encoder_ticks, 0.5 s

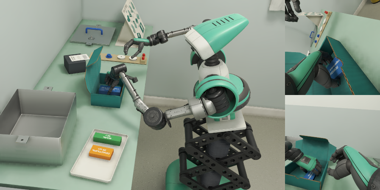R joints 55 106 -33 136 59 -19 81, 525 -232 1008, 44 55 -71, 88 -13 45, 25, tips 14 27 124, 21 67 125, 5 67 126, -12 68 122, -28 69 109. L joints 76 7 -50 79 59 -72 -45, 615 -103 843, 38 -1 -93, 1 100 -1, 66, tips 15 -6 125, 21 -87 125, 4 -87 126, -13 -88 122, -27 -89 109. Torso joints 137. Base. Camera 387 1486 1814, 2 -85 -53, -99 -7 7
2671,3249,1675,3592,2721,1827,2975,25,14,27,124,21,67,125,5,67,126,-12,68,122,-28,69,109,2912,2124,1480,2945,2714,1226,1536,66,15,-6,125,21,-87,125,4,-87,126,-13,-88,122,-27,-89,109,137,0,0,2048

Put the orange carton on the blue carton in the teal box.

2671,3250,1674,3592,2721,1828,2976,26,14,27,124,21,67,125,5,67,126,-12,68,122,-28,69,110,2935,2122,1491,2956,2722,1198,1552,66,15,-6,124,21,-87,125,4,-87,126,-13,-88,122,-27,-90,109,137,0,0,2048
